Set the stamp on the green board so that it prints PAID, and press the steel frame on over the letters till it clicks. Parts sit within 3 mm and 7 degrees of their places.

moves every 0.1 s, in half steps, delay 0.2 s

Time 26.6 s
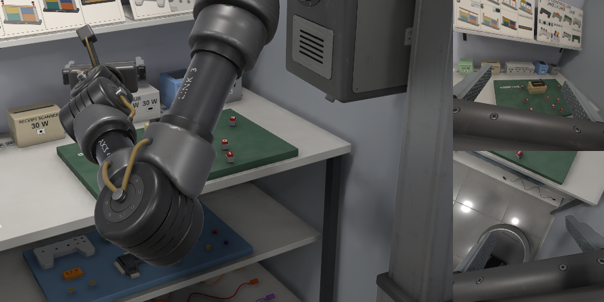C525 R556620588465590526541490591110e585516617 L442592548487507599599499513110e474601422

hold
B500500502
B500500508
B500500517
B500500527
L498500496 B500500535
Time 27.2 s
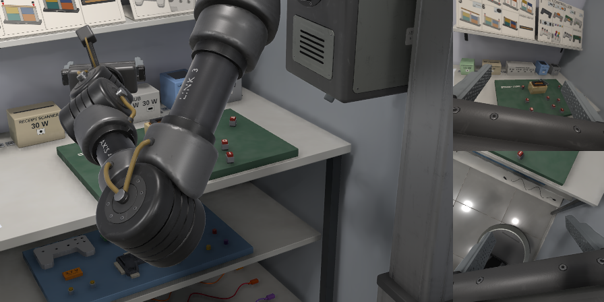C525 R554620587464590525539490592110e582516617 L441592545485507599599499516110e475601420

B500500543
B500500551
R499500498 B500500557
B500500563
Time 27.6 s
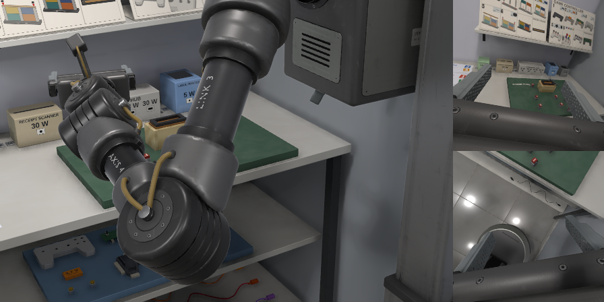C525 R543620584462590521527490596110e568516617 L435592529473507596596499527110e485601409

L499500498 B500500568
B500500574
B500500579
B500500581
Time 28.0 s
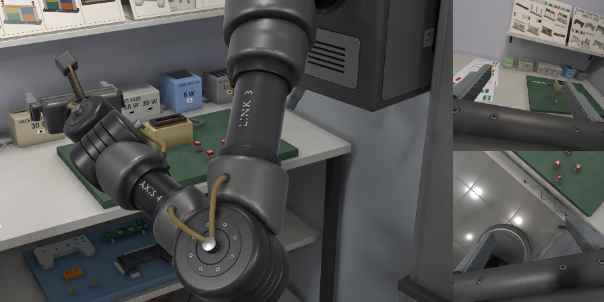C525 R526620576458590513508490599110e543516613 L431592501455507589589499546110e503601393

B500500584
R500500500 L502500499 B500500585
B500500586
B500500586
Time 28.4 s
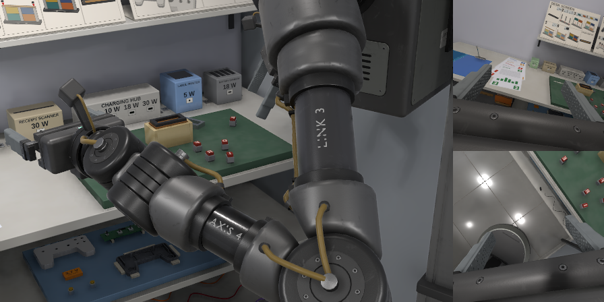C525 R508620562457590502484490598110e516516602 L434593466435507575575499566110e530600379

B500500584
B500500582
B500500579
B500500576
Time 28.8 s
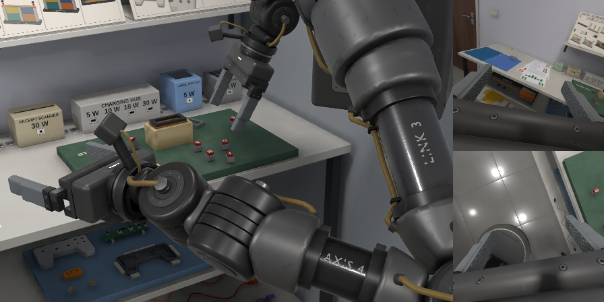C525 R494620546457590493463490592110e496516590 L443593436420507560560499580110e552600372

B500500570
B500500566
B500500558
B500500552
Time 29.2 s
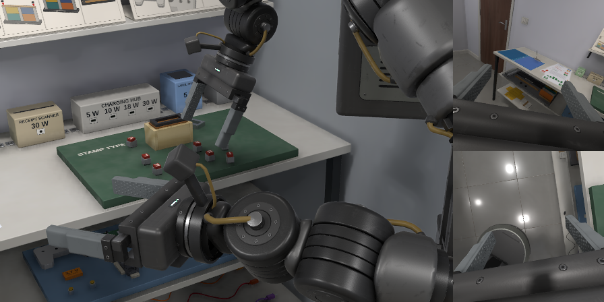C525 R484620526460590483442490581110e474516566 L461593407408507539539499592110e586600371

L499498503 B500500544
B500500538
B500500528
L499500503 B500500520
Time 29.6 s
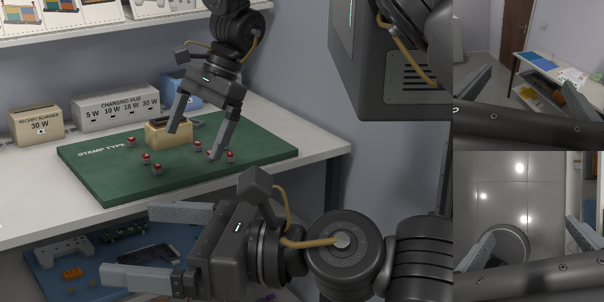C525 R481620513463590478432490572110e465516551 L474592393404507526526499597110e602601374

R499500503 B500500511
R500500504 L497500503
hold
hold
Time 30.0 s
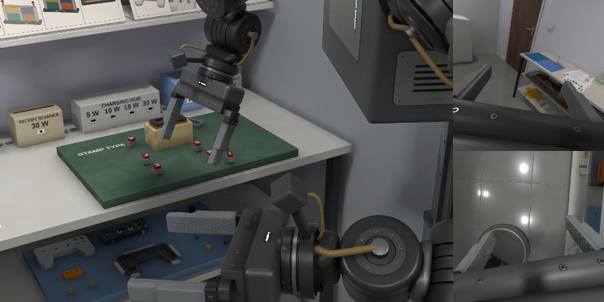C525 R480620510464590476429490570110e463516547 L477592389403507522522499598110e607601375

hold
hold
R492504507500506500460
R482508518500514500460
R464516539500526500460
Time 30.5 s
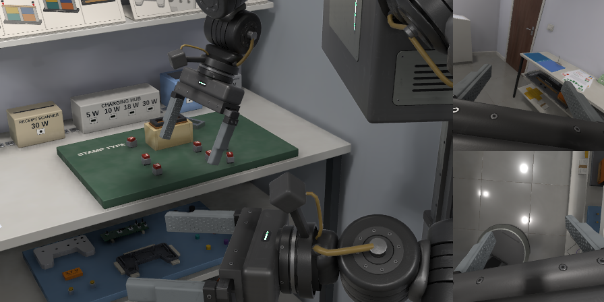C525 R480620510464590476429490570110e463516547 L477593389403507522522499598110e606601375

R454524558500536500460
R454530588500546500460e489540574
R464532612500552500472e490560597
R477536635500556500500e496560607
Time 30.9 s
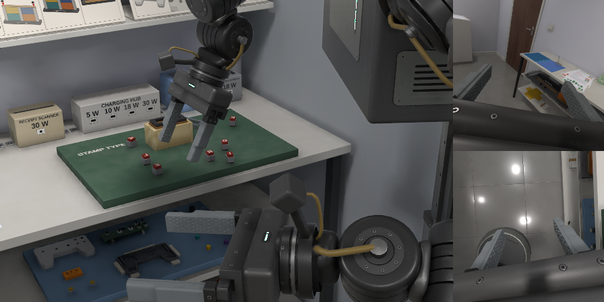C525 R473624519459590484445490583061e461520558 L477593389403507522522499598110e606601375

R488536645499558503500e507544601
R502536653499556503500e514536602
R514536656501556502500e523534609
R529534657501556502500e538542620
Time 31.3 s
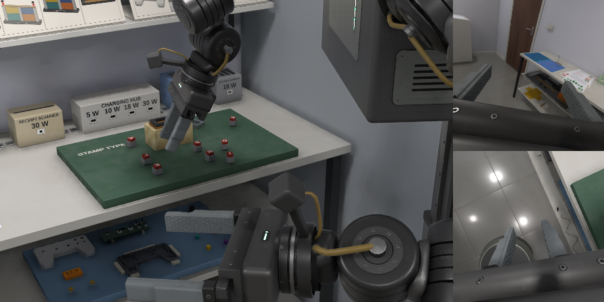C525 R469631547456590500481490598041e462531580 L477593389403507522522499598110e606601375

R545536657501558502500e550552627
R562536647501558502500e550552607
R573536636501556502500e553550593 Le500502500
R579536623500556504500e557556581
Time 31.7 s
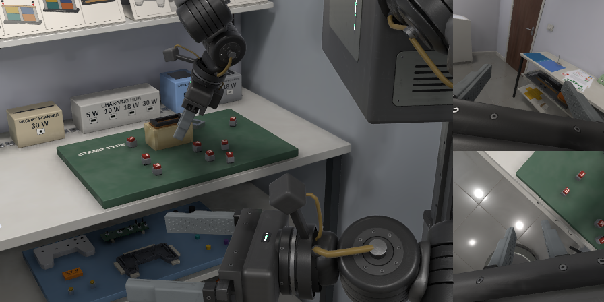C525 R476638578459589517521491597041e472540605 L477592389403507522522499597110e606600375

R576536612502556506500e565558586
R555532609502554506500e601530610 Le500496500
R532534615502552506500e643510632
R520536622502552506500e668514630
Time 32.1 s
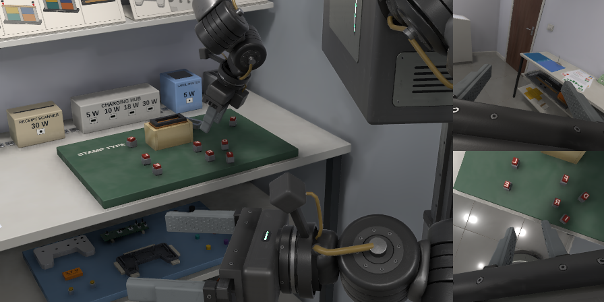C525 R491645602466588532556491582041e487549624 L477592389403507522522499598110e606600375

R519532626502554506500e666516599
R522532627505554507500e638514569
R520532628506554508500e604502542
R518532624507554508500
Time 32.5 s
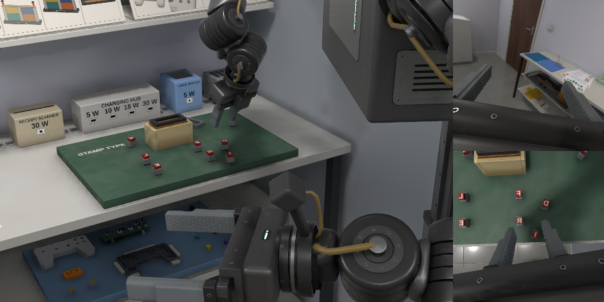C525 R496653627478587545583493555041e519552646 L477592390403507522522499598110e606601375

R518532624507554508500
R519534626509556507500
R521534625512554508500
R520530613513550505500
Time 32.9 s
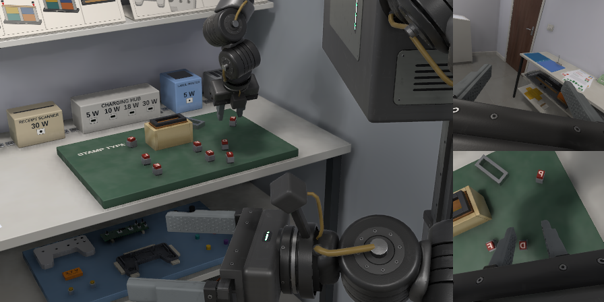C525 R500660653493583555598496519041e527552649 L477593389403507522522499598110e606601375

R519526598512544504500
R512518573510532503500
R507512545507520501500
R505506522504510500500
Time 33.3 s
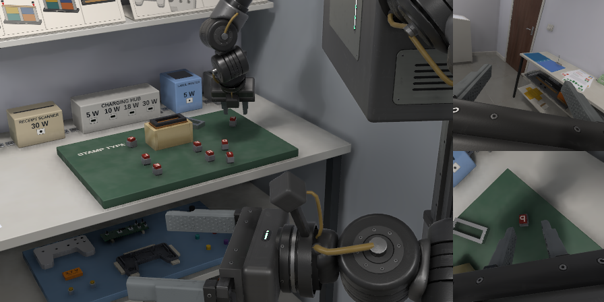C525 R504666676510578562599499485041e524557647 L477592389403507522522499598110e606601375

hold
hold
hold
hold
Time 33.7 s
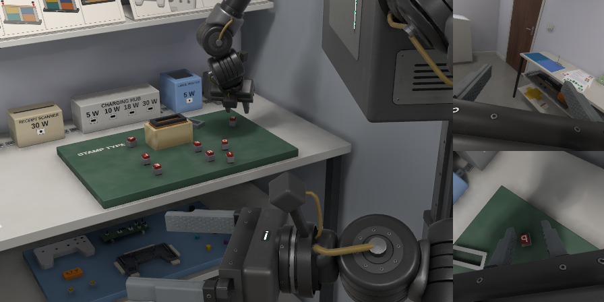C525 R505667680514576563598500478041e523558646 L477592389403507522522499598110e606601375

hold
R497500497502500499488
R491500493504498500500
R487498488508498499500e474506489
R484498487510496498500
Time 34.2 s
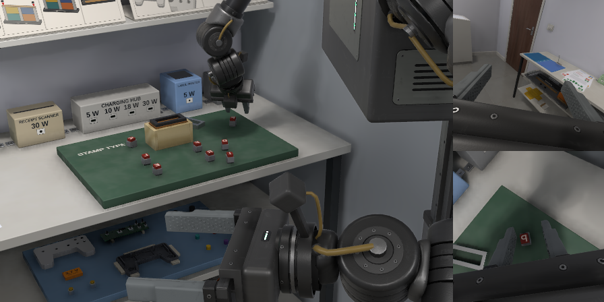C525 R505667680514576564598500478034e522558646 L477592389403507522522499598110e606601375

R482498488508496499500
R490498491506498500500
hold
R499500498502500499500
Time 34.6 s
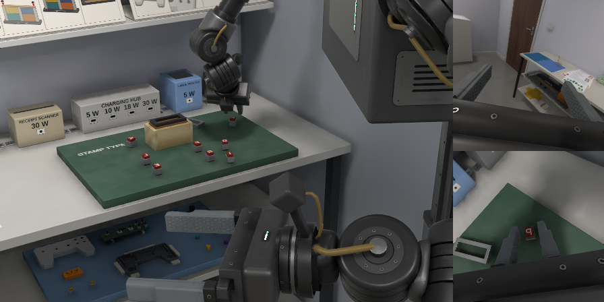C525 R502667677513572568598500481029e517560643 L477593389403507522522499598110e606601375

hold
hold
hold
R501504502
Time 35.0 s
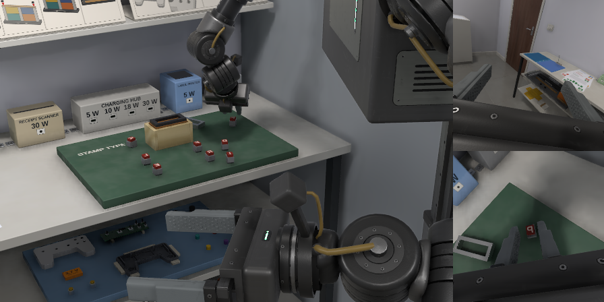C525 R501666677513571569598500481029e517561643 L477592389403507522522499598110e606601375

R502510506
R501518508502500499500
R502522510
R500524511
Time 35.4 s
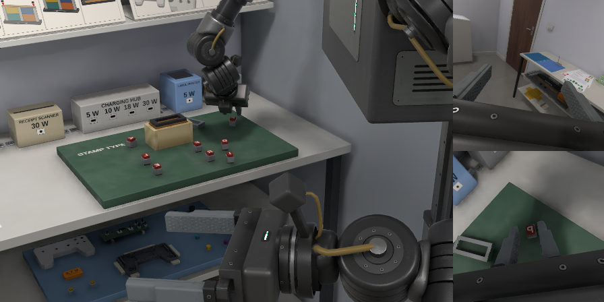C525 R502668678513571569598500481029e516562642 L477592389403507522522499598110e606601375

R502522510
R502518506
R503510503
R501504502
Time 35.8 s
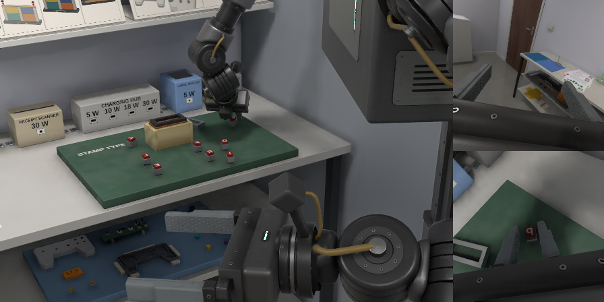C525 R502673680514571570598500481029e515565641 L477593389403507522522499598110e606601375

hold
hold
R500500500500502500482
hold
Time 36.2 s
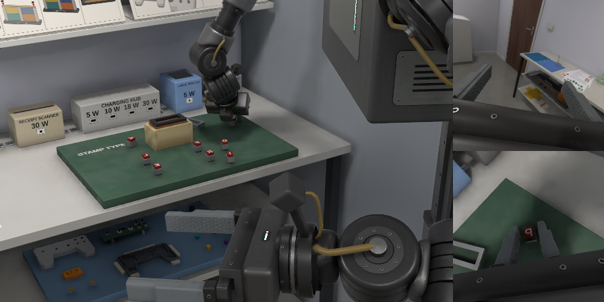C525 R502674680514571570598500481029e515566640 L477592389403507522522499598110e606601375

R500500500500500500500
hold
hold
R500500500500500500495
R500500500500500500504
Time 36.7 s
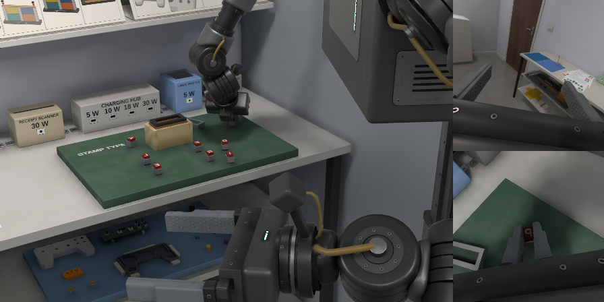C525 R502674680514571569598500480015e515566640 L477592389403507522522499598110e606601375

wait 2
R499494498
R495484498500496500500
R484470492500488500500
R472456484500480500500
R450444473500468500500
R435438464500460500500
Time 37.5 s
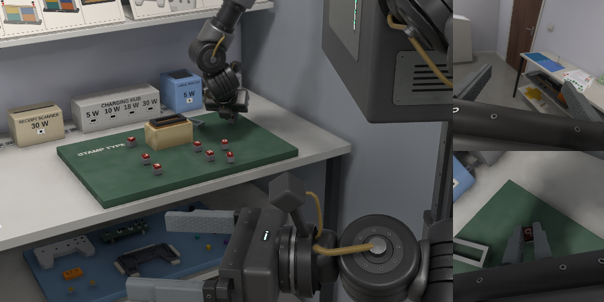C525 R501671679512571570599500484015e516564642 L477592389403507522522499598110e606601375

R421440455500454500500
R412446449500452500500
R409458446500452500500
R412468448501454502500
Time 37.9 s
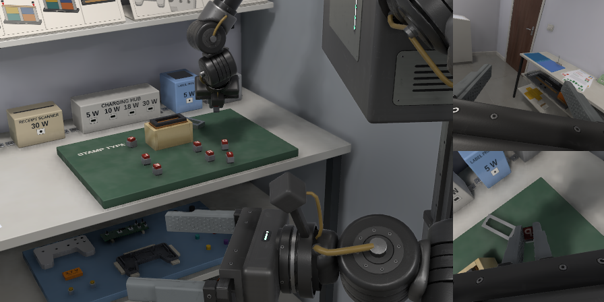C525 R486657671490571570599500514015e520554646 L477592389403507522522499598110e606601375

R428484456501460502500
R448498467500470500500
R468508481500482500500
R483510490498492501500
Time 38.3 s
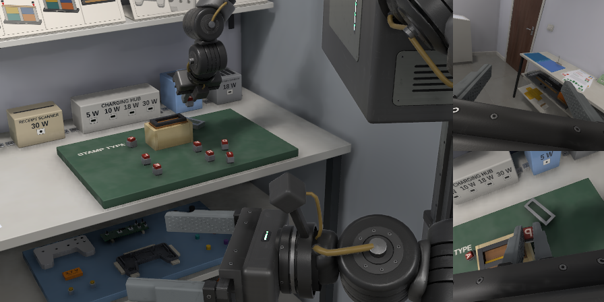C525 R470652661470570564591500542015e521551647 L477593389403507522522499598110e606601375

hold
R499502498500498500500
hold
hold
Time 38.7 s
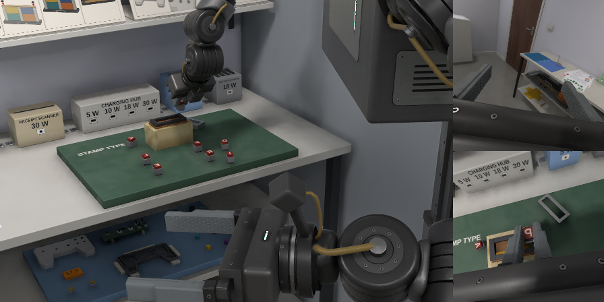C525 R467653660466571562588500548015e520552646 L477592389403507522522499598110e606601375

hold
R499502498
R496502495498498501500
R493502492498496501500
R493502492
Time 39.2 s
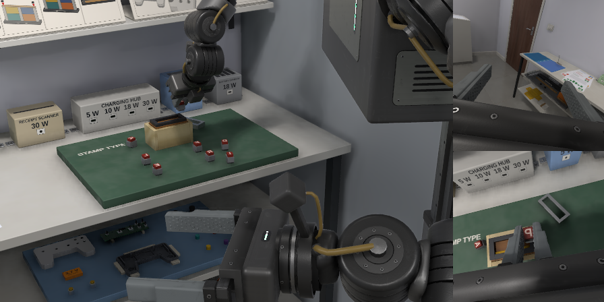C525 R466654659466571562588500548015e520552646 L477592389403507522522499598110e606601375

R494504492
R493504492
R493506494
R495506493
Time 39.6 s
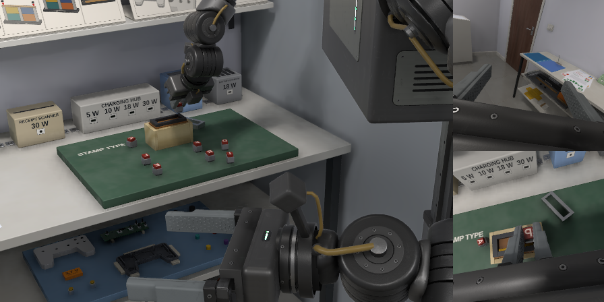C525 R465654658465571561587501550015e519552646 L477592389403507522522499598110e606601375

R498508496
R499508498
R500508500
R500508500
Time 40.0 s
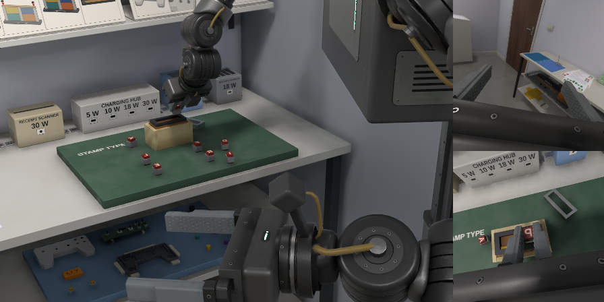C525 R464656657465571561587500550015e517553645 L477592389403507522522499598110e606601375

R500508500
R500508500
R501508502e504510498
R501508502e509512501
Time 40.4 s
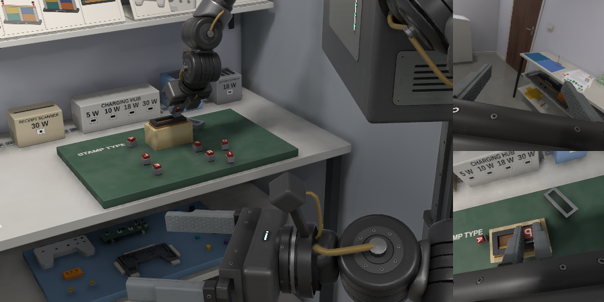C525 R464657657465571561587500550015e517554644 L477592389403507522522499598110e606601375

R501506502
R500506500
hold
R502504499500500500500
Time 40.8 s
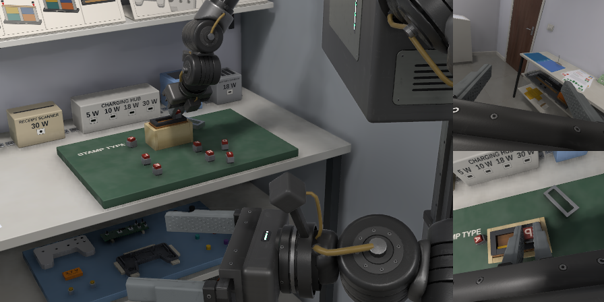C525 R464659657465571561587500550015e518556644 L477592389403507522522499598110e606601375

hold
hold
R500502500499500498513
R500500500
hold
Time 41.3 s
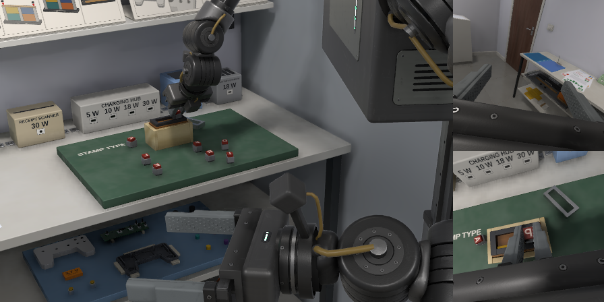C525 R464659657465570562587500550015e518556644 L477593389403507522522499598110e606601375

R500498500
R501494497
R499486498
R490470496498496501500
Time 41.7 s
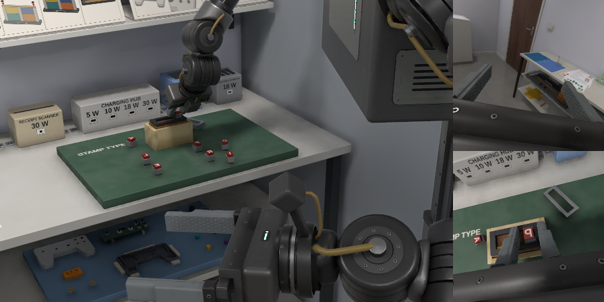C525 R464659657465571561587500550028e518556644 L477592389403507522522499598110e606601375

R477456492497494499500
R458448482494490496500
R440452475491486495500
R423474469491484493500
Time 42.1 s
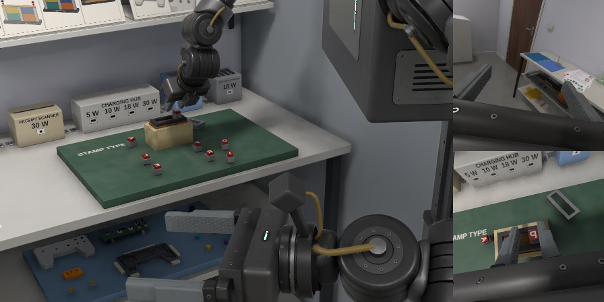C525 R461652656464572559585500552028e519552646 L477592389403507522522499598110e606601375

R412502465491482493500
R417538467493482492500
R432562472493482492500e439528462
R452576478493484492500e448536463
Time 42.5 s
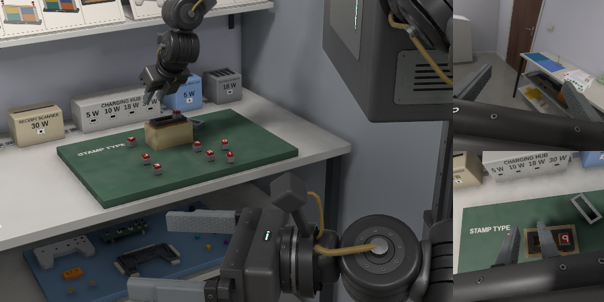C525 R445649649461577550579500562028e511553642 L477592389403507522522499598110e606601375

R470572484493486494500e464534469
R485558491494490496500
R494538496497492499500
R500518500
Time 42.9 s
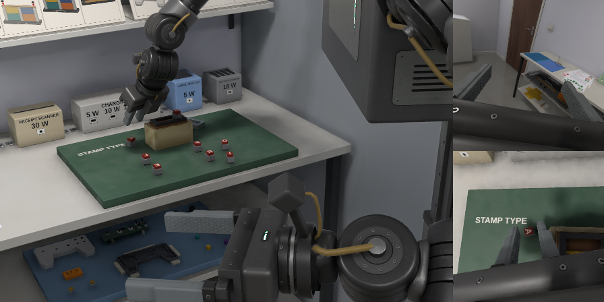C525 R437662646460581543573499569028e504558636 L477593389403507522522499598110e606601375

R502508499500498500500
hold
hold
hold
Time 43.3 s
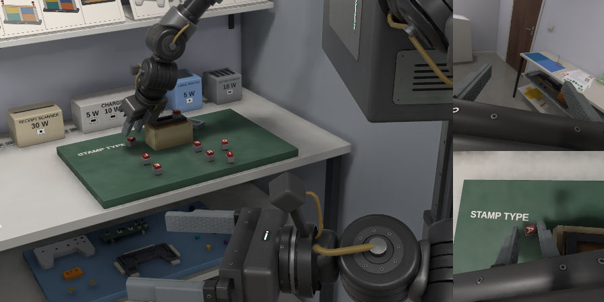C525 R436667645459582540570500571028e502561635 L477592389403507522522499598110e606601375

R500498500496498495500
R498498501493496492500
R496500502488492487500
R499502503486490486500
R499500503486492486500
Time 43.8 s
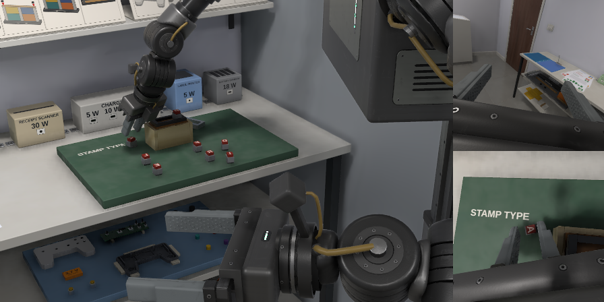C525 R436667645462586535568500574028e502560635 L477592389403507522522499598110e606601375

R501498502489494489500
R500498500495496493500
hold
hold
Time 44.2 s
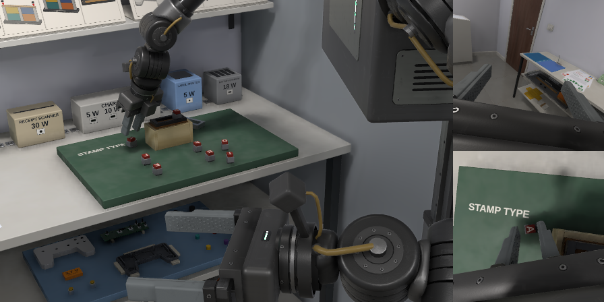C525 R435667646467591527564501577028e501559635 L477592389403507522522499598110e606601375

R500500500
hold
R500502500500502500500
R501508502500504500500
R499514503500508500500
R499520503500512500500
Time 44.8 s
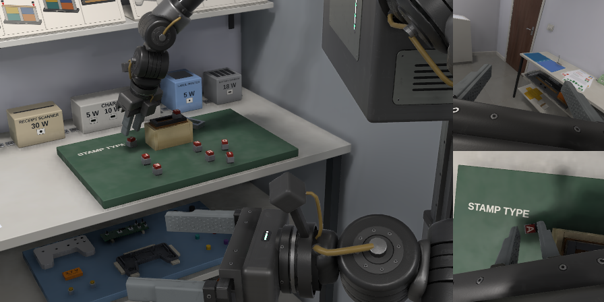C525 R435667646468591527565500576028e501559634 L477592389403507522522499598110e606601375

R497524503500510500500
R497526503
R497520503
R498514501
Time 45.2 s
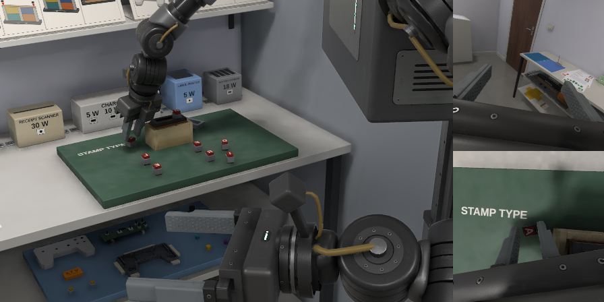C525 R435672646470591529570500572028e498563631 L477593389403507522522499598110e606601375

hold
R500502500
hold
R501500502500502500488
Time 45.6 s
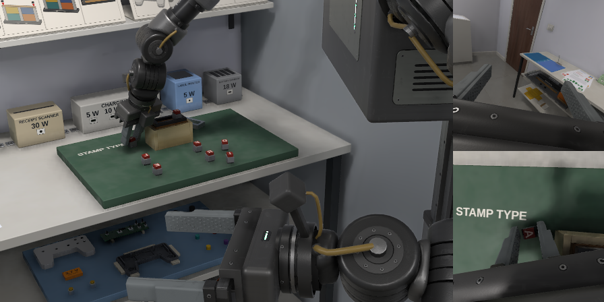C525 R435674647470591529569500572028e498564630 L477593389403507522522499598110e606601375

hold
hold
R500500500
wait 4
R500494500500498500500
R500486500500494500500
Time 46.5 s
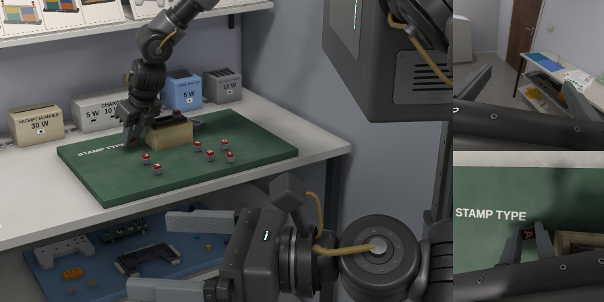C525 R435674647470591529570500571021e498565630 L477592389403507522522499598110e606601375

R502472499500486500500
R504458498500474500500
R511444500500460500500
R516438502500450500500
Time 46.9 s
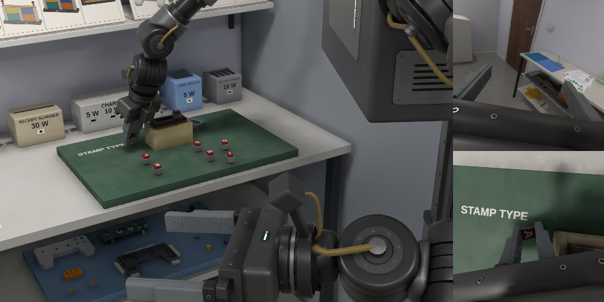C525 R435669647467591527563500578021e501560634 L477593389403507522522499598110e606601375

R523438504500444500500
R530442505500440500500
R540448507500438500500
R546452512500438500500
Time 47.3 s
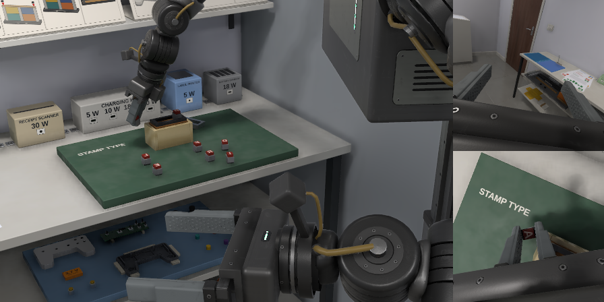C525 R439657647460591513530499596021e513551643 L477592389403507522522499598110e606601375

R553462513500438500500
R555474514499440498500
R555492514499440498500
R551506514498444501500
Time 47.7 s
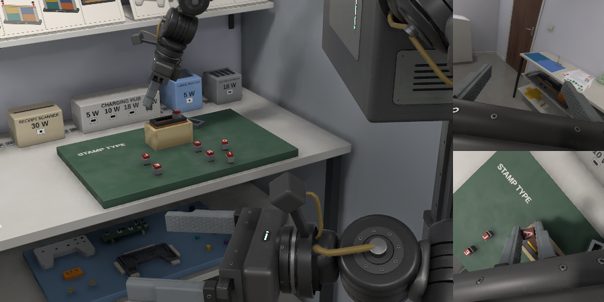C525 R450649649458591495486499599021e527545649 L477592389403507522522499598110e606601375

R541522509500452500500
R528530506500464500500
R514526503500478500500
R507518501500490500500
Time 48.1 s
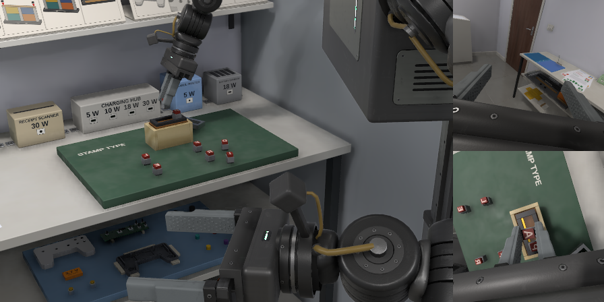C525 R458652651462591481454500589021e530546650 L477592389403507522522499598110e606601375

R502510499
hold
hold
hold
